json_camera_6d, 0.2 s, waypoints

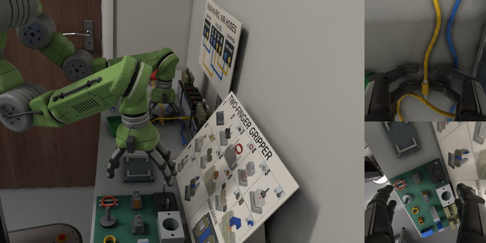R -97 123 798, 2 83 56, 98 10 -18, 126, tips 18 -74 147, 18 74 147, -18 74 147, -18 -74 147. L -84 -3 1309, -10 86 49, 98 2 17, 22, tips 18 19 131, 18 -19 131, -18 -19 130, -18 19 131. Base. Camera 642, 10 -87 -49
{"right": {"position": [-0.097, 0.123, 0.798], "rotation": [0.201, -0.555, 0.807, 0.979, 0.097, -0.177], "gripper": 0.126, "thumb": [0.018, -0.074, 0.147], "index": [0.018, 0.074, 0.147], "middle": [-0.018, 0.074, 0.147], "ring": [-0.018, -0.074, 0.147]}, "left": {"position": [-0.084, -0.003, 1.309], "rotation": [-0.140, -0.502, 0.853, 0.985, 0.020, 0.173], "gripper": 0.022, "thumb": [0.018, 0.019, 0.131], "index": [0.018, -0.019, 0.131], "middle": [-0.018, -0.019, 0.130], "ring": [-0.018, 0.019, 0.131]}, "base": [0.000, 0.000, 0.000]}

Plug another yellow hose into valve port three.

{"right": {"position": [-0.097, 0.123, 0.798], "rotation": [0.201, -0.555, 0.807, 0.979, 0.097, -0.177], "gripper": 0.126, "thumb": [0.018, -0.074, 0.147], "index": [0.018, 0.074, 0.147], "middle": [-0.018, 0.074, 0.147], "ring": [-0.018, -0.074, 0.147]}, "left": {"position": [-0.085, -0.001, 1.310], "rotation": [-0.140, -0.503, 0.853, 0.984, 0.022, 0.175], "gripper": 0.013, "thumb": [0.019, 0.015, 0.131], "index": [0.018, -0.014, 0.131], "middle": [-0.018, -0.014, 0.131], "ring": [-0.018, 0.014, 0.131]}, "base": [0.000, 0.000, 0.000]}
